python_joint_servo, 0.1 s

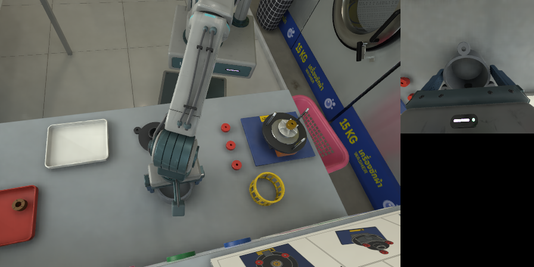R joints -2 46 -12 73 10 63 -26, 681 -47 854, 0 1 -100, 27 -96 -1, 108. Torso joints 415. Camera 844 -38 1463, -46 7 -88, -6 99 11
arm.servo_j([-0.040, 0.797, -0.206, 1.267, 0.175, 1.101, -0.459])
arm.gripper.move(0.108)
torso.move(0.415)

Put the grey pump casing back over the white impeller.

arm.servo_j([-0.041, 0.798, -0.207, 1.265, 0.174, 1.101, -0.458])
arm.gripper.move(0.086)
